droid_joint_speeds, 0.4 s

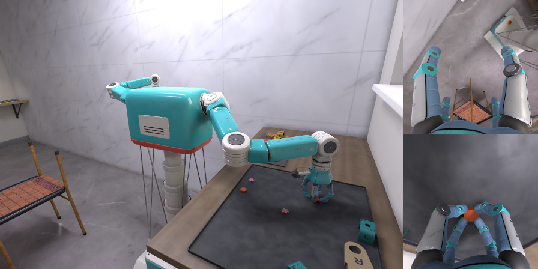R joints -58 40 66 91 71 -94 -47, -91 -725 18, 0 -1 -100, 98 -19 0, 22, tips 0 -18 122, 18 0 122, 0 18 122, -17 0 122. L joints 47 89 -26 126 -77 101 -39, 340 376 187, 0 0 -100, 0 -100 0, 126, tips 0 73 123, 73 0 123, 0 -73 123, -73 0 123. Torso joints 407. Base. Camera -852 -707 509, 81 48 -33, 50 -87 -5

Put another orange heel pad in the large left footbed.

[-0.03, 0.03, 0.05, 0.04, 0.04, -0.05, 0.03, 0.94, 0.000, 0.000, 0.000, 0.000, 0.000, 0.000, 0.000, 0.000, 0.000, 0.000, 0.000, 0.000, 0.00, 0.00, 0.00, 0.00, 0.00, 0.00, 0.00, 0.00, 0.000, 0.000, 0.000, 0.000, 0.000, 0.000, 0.000, 0.000, 0.000, 0.000, 0.000, 0.000, 0.000, 0.000, 0.000, 0.000]
